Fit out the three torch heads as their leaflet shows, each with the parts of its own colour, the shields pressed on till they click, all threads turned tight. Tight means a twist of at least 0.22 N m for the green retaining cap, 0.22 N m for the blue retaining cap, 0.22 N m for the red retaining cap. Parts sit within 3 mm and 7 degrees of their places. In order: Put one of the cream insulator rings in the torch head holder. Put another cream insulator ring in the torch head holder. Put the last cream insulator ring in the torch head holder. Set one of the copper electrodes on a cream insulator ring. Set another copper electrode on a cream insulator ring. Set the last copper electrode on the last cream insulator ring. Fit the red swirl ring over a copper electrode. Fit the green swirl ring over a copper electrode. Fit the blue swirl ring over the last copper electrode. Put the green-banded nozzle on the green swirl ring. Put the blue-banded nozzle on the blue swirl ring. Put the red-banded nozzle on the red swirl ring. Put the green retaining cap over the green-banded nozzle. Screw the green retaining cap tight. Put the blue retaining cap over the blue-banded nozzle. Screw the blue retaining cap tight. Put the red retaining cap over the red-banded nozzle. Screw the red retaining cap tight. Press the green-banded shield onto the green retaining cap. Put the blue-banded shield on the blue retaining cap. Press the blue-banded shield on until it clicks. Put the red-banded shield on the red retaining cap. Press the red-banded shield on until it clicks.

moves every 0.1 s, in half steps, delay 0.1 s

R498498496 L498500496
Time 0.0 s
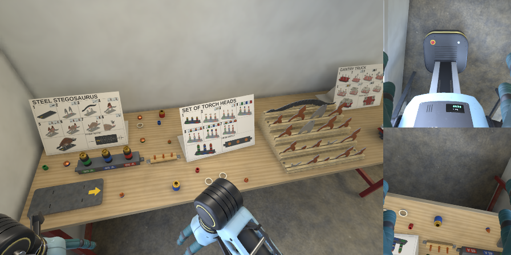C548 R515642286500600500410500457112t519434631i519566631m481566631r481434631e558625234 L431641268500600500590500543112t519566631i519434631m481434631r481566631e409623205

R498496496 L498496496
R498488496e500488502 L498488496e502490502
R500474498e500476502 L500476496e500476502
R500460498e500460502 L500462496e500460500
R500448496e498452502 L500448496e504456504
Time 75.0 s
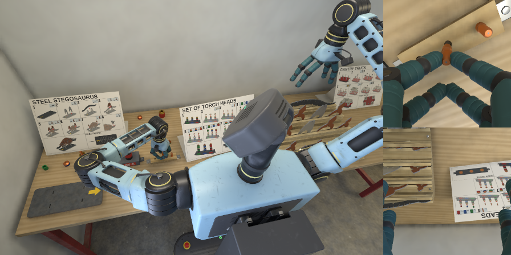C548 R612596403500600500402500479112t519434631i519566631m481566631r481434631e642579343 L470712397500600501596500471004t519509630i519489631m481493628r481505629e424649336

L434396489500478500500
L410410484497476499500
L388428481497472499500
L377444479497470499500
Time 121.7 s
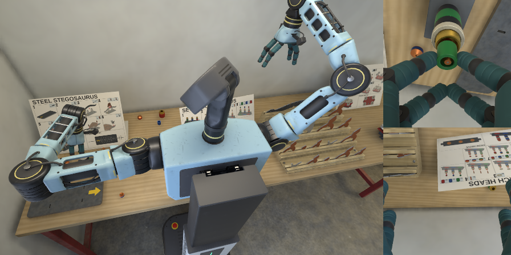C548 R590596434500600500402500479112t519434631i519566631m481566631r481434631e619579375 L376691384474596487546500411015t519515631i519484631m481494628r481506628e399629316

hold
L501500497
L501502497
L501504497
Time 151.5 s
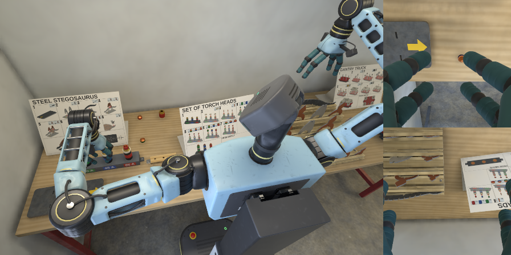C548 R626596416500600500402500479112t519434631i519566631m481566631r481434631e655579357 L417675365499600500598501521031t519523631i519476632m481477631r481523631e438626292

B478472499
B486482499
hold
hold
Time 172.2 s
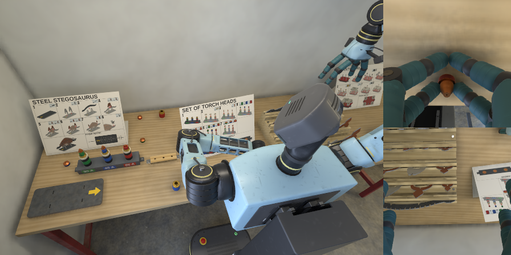C548 R641596409500600500402500480112t519434631i519566631m481566631r481434631e670579349 L579724377500600500598500521000t519509629i519494628m481486631r481514631e503662378

L490440500
L472410502
L448396506
L422400510
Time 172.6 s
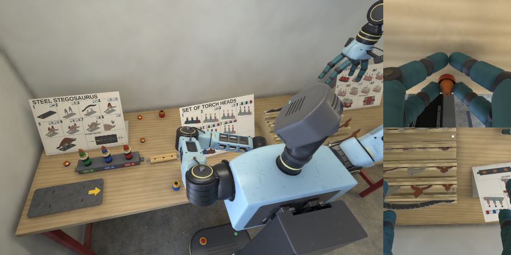C548 R642596409500600500402500480112t519434631i519566631m481566631r481434631e670579349 L577716377500600500598500521000t519509629i519494628m481486631r481514631e500658380

L403412514
L388426517
L380438519
L374450518
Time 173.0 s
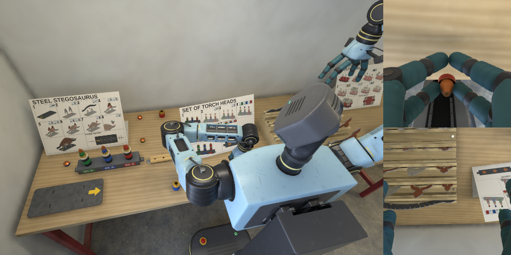C548 R641596409500600500402500480112t519434631i519566631m481566631r481434631e670579349 L564701379501600501598499521000t519509629i519494628m481486631r481514631e485650377

L371458521
L368464520
L367468521
L365472520
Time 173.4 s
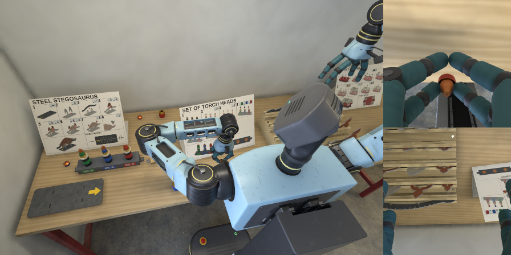C548 R641596409500600500402500480112t519434631i519566631m481566631r481434631e670579349 L539692383501600501598499521000t519509629i519494628m481486631r481514631e465644365

L365476520
L365478520
L365480522
L365484522
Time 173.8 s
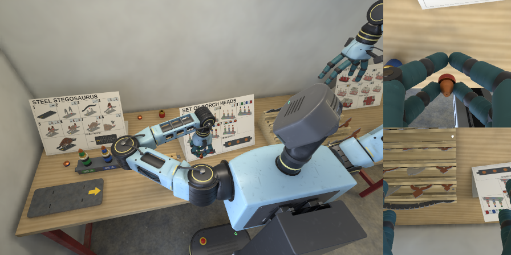C548 R641596409500600500402500480112t519434631i519566631m481566631r481434631e670579349 L515687387501600500598499521000t519509629i519494628m481486631r481514631e451640346

L364486521
L364488521
L364488521
L364490521
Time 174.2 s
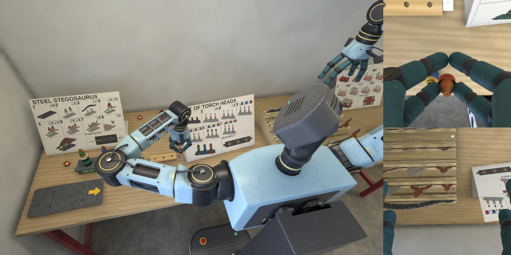C548 R641596409500600500402500480112t519434631i519566631m481566631r481434631e670579349 L494685390501600500598499521000t519509629i519494628m481486631r481514631e445637330

L364492521
L364494521
L364496521
L364498521
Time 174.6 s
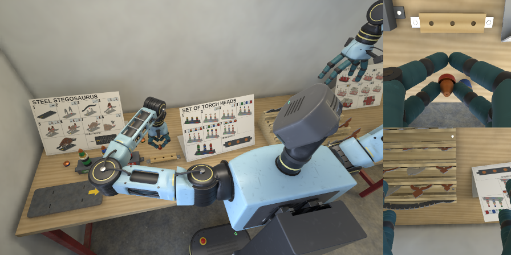C548 R641596409500600500402500480112t519434631i519566631m481566631r481434631e670579349 L467683395501600500598499521000t519509629i519494628m481486631r481514631e444635322

L373498519
L411498512
L455498505
hold
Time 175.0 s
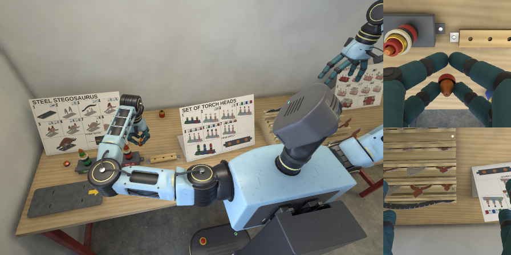C548 R641596409500600500402500480112t519434631i519566631m481566631r481434631e670579349 L446683398501600500598499521000t519509629i519494628m481486631r481514631e444635322

hold
hold
hold
hold
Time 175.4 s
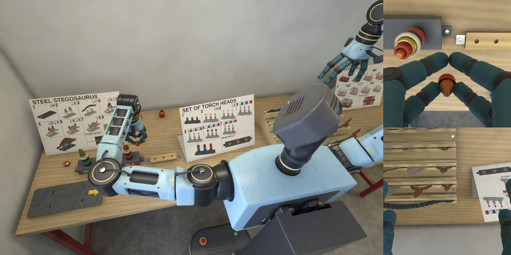C548 R641596409500600500402500480112t519434631i519566631m481566631r481434631e670579349 L444683398500600500598500521000t519509629i519494628m481486631r481514631e444635322

L502500499
L504498499
L504498499
hold
hold
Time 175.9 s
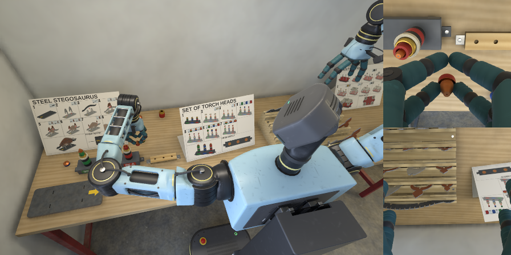C548 R641596409500600500402500480112t519434631i519566631m481566631r481434631e670579349 L444683399500600500598500521000t519509629i519494628m481486631r481514631e444635322

hold
L455502505
L415506510
L404514512
L425520510
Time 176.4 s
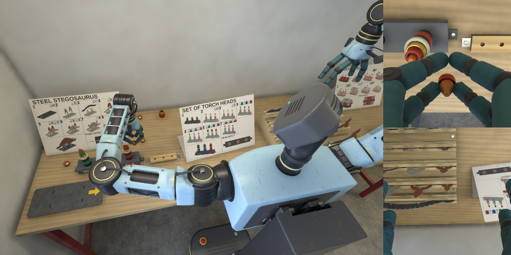C548 R641596409500600500402500480112t519434631i519566631m481566631r481434631e670579349 L437683400500600500598500521000t519509629i519494628m481486631r481514631e444636324

L457516505
hold
hold
hold
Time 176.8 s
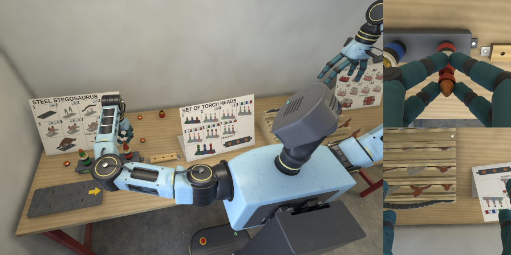C548 R641596409500600500402500480112t519434631i519566631m481566631r481434631e670579349 L427686401501600500598499521000t519509629i519494628m481486631r481514631e445637327

hold
hold
L500502500
L500504500
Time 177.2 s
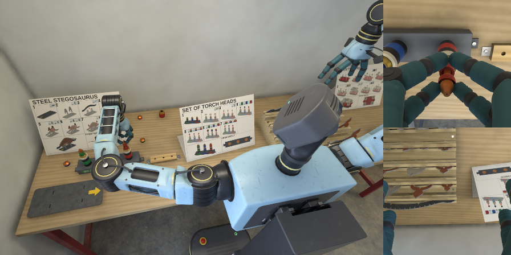C548 R641596409500600500402500480112t519434631i519566631m481566631r481434631e670579349 L427686401500600500598500521000t519509629i519494628m481486631r481514631e445637326

L502506499
L502508499
L502512499
L502514499
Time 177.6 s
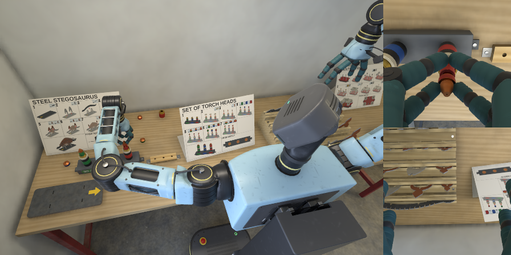C548 R641596409500600500402500480112t519434631i519566631m481566631r481434631e670579349 L427688401500600500598500521000t519509629i519494628m481486631r481514631e445637327

L501514497
L502512496
L502508496
hold
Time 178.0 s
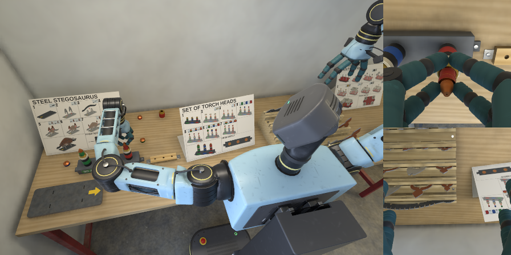C548 R641596409500600500402500480112t519434631i519566631m481566631r481434631e670579349 L427690401500600500598500521000t519509629i519494628m481486631r481514631e445637327

L502500499
hold
hold
hold
Lt500503501i500496501m500503499r500497499
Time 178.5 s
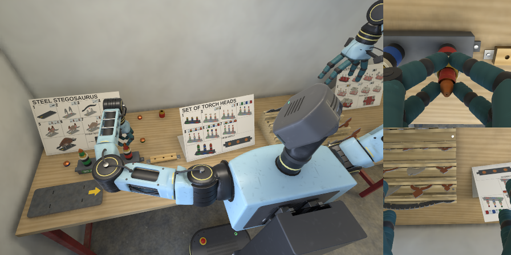C548 R641596409500600500402500480112t519434631i519566631m481566631r481434631e670579349 L427691401500600500598500521000t519509629i519494628m481486631r481514631e445638327

Lt500509502i500489502m500496500r500504500
Lt500513501i500484502m500492500r500509500
Lt500511501i500487502m500491500r500509500
hold
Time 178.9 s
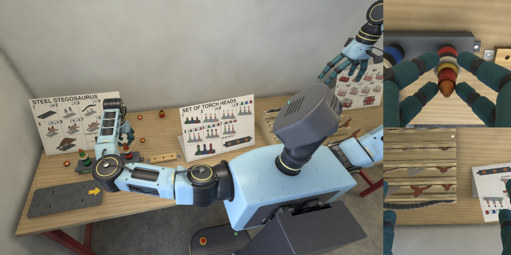C548 R641596409500600500402500480112t519434631i519566631m481566631r481434631e670579349 L427691401500600500598500521016t519517631i519485630m481483631r481517631e445638327

Lm500497500
hold
hold
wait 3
L502474499
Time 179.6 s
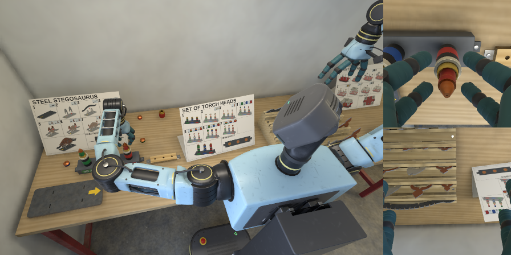C548 R641596409500600500402500480112t519434631i519566631m481566631r481434631e670579349 L427691401500600500598500521029t519523631i519477631m481477631r481523631e445638327

L501450494
L505428479
L511424456
L516438428
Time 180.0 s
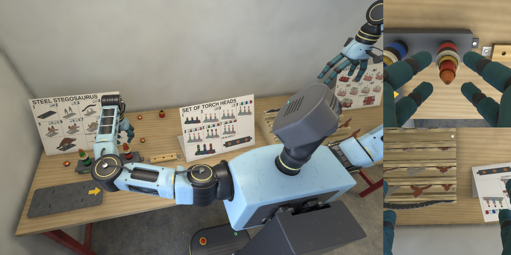C548 R641596409500600500402500480112t519434631i519566631m481566631r481434631e670579349 L427684400500600500598500521029t519523631i519477631m481477631r481523631e445636326

L520462409500500500500
L517482411
L513492428
L509498457
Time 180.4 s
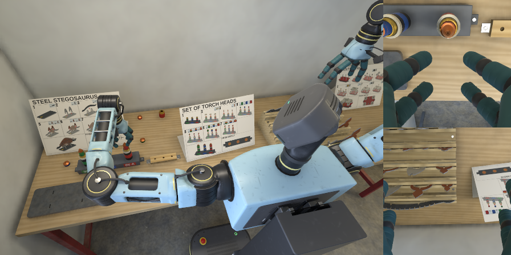C548 R641596409500600500402500480112t519434631i519566631m481566631r481434631e670579349 L430676389499600501598501521030t519523631i519477631m481477631r481523631e444632312

L506500481
hold
hold
hold
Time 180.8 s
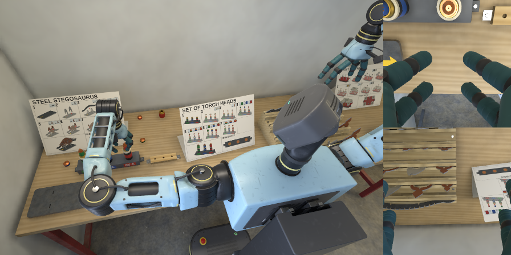C548 R641596409500600500402500480112t519434631i519566631m481566631r481434631e670579349 L431676382500600501598500521030t519523631i519477631m481477631r481523631e445631307

hold
hold
hold
L503498498
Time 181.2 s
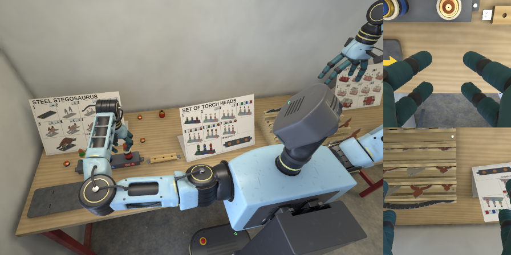C548 R641596409500600500402500480112t519434631i519566631m481566631r481434631e670579349 L431676382500600500598500521030t519523631i519477631m481477631r481523631e445631307

hold
L502498496
hold
hold
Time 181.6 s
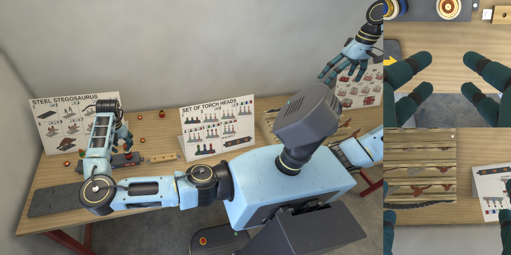C548 R641596409500600500402500480112t519434631i519566631m481566631r481434631e670579349 L431676381500600500598500521030t519523631i519477631m481477631r481523631e445631307

hold
B502502496
B506509485
B513518470
B519526455
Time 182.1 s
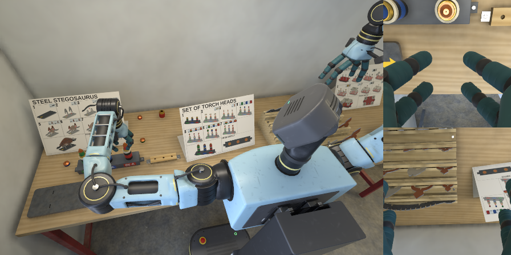C548 R642596408500600500402500482112t519434631i519566631m481566631r481434631e669579348 L432675384500600501598500519030t519523631i519477631m481477631r481523631e443631310

B525532443
B529536435
B531539432
B530539432
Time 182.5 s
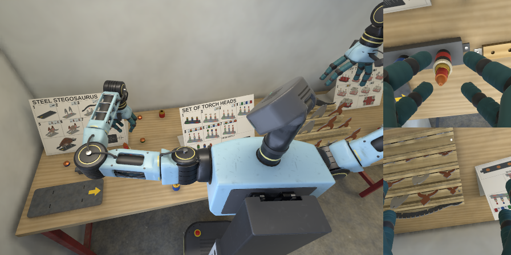C548 R641596404500600500400500495112t519434631i519566631m481566631r481434631e659579340 L430676410500600501600500506030t519523631i519477631m481477631r481523631e430631339

B528536436
B524531444
B519524456
B513517470
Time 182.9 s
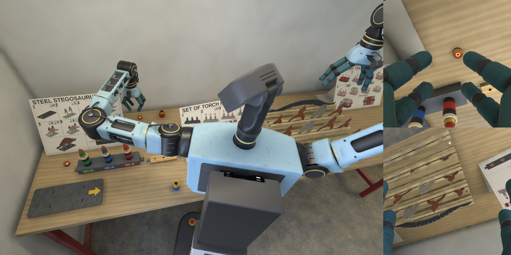C548 R639596400500600500401500517112t519434631i519566631m481566631r481434631e645579333 L434676451500600500599500484030t519523631i519477631m481477631r481523631e420631376

B506508486
hold
hold
L528498500t500504500i500495500m500496500r500504500 B500500500
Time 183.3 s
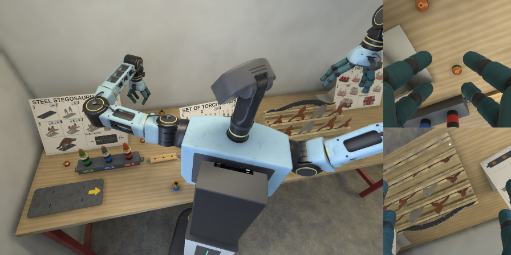C548 R640596398500600500403500523112t519434631i519566631m481566631r481434631e642579331 L438676461500600500598500478030t519523631i519477631m481477631r481523631e419631386

L555502509
L587504519500502500500
L611502521500504500500
L625502521
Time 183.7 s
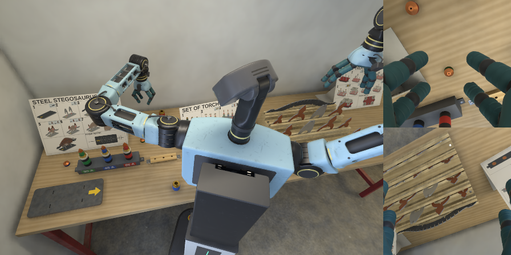C548 R640596398500600500403500523112t519434631i519566631m481566631r481434631e641579331 L446676462500600500598500478037t519527631i519473631m481473631r481527631e420632391

L631502518500504500500
L631506518501504498500
L629512521501504498500
L627518522501504498500
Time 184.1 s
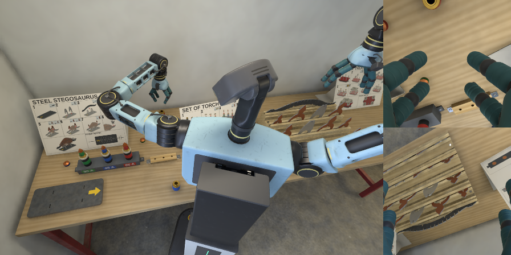C548 R640596398500600500403500523112t519434631i519566631m481566631r481434631e641579331 L469677466499600500597501476038t519527631i519473631m481473631r481527631e426636404

L627522522501504498500e567514575
L625530521501504498500
L623538520501506498500
L617552518
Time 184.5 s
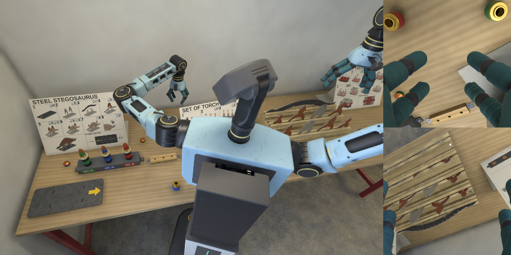C548 R640596398500600500403500523112t519434631i519566631m481566631r481434631e641579331 L491681471500600500596500473038t519527631i519472631m481473631r481527631e438639418

L606566517503504499500
L590586514503504499500
L570600511
L543598507501504498500
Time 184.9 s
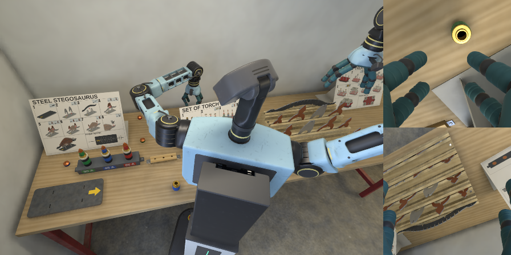C548 R640596398500600500403500523112t519434631i519566631m481566631r481434631e641579331 L511692475499600500596500471038t519527631i519472631m481473631r481527631e452644427

L522584502
L507554500
hold
hold
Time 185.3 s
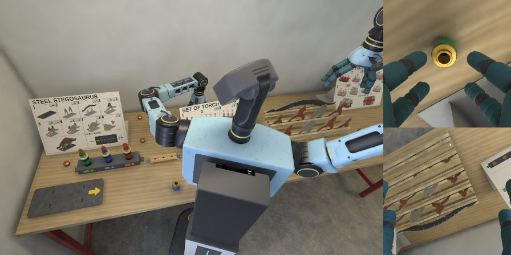C548 R640596398500600500403500523112t519434631i519566631m481566631r481434631e641579331 L517707476500600500595500469038t519527631i519472631m481473631r481527631e457650428

hold
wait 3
L498500499
L497500501
hold
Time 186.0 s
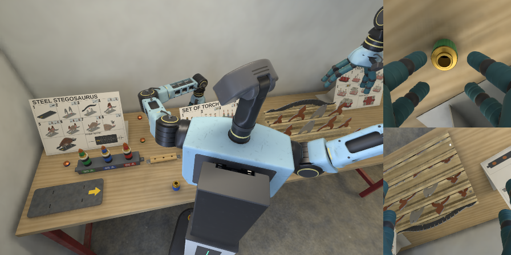C548 R640596398500600500403500523112t519434631i519566631m481566631r481434631e641579331 L517708476500600500595500469038t519527631i519472631m481473631r481527631e457650428

hold
hold
L498514496
L496528495
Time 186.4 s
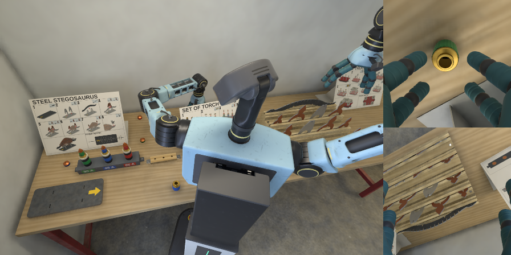C548 R640596398500600500403500523112t519434631i519566631m481566631r481434631e641579331 L517708476500600500595500469038t519527631i519472631m481473631r481527631e457650428

L494546494
L494554494
L496554495
L497544498
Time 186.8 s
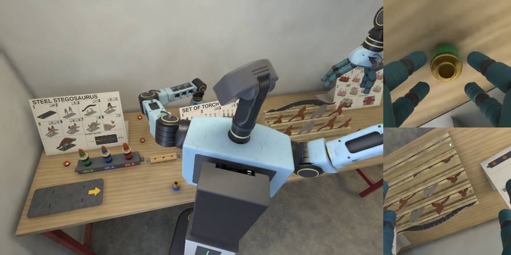C548 R640596398500600500403500523112t519434631i519566631m481566631r481434631e641579331 L516717476500600500595500469038t519527631i519472631m481473631r481527631e457653427

L498528499
hold
hold
hold
